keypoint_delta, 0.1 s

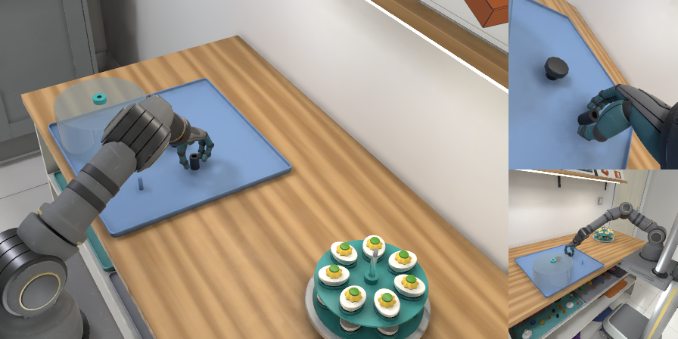R -134 994 1228, 0 100 0, 71 0 70, 32, tips 13 17 104, 20 62 105, 5 62 105. Base. Camera 1021, 0 64 77, 100 0 0

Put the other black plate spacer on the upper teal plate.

R500500499498500497504500503t500499500i500500500m500501501
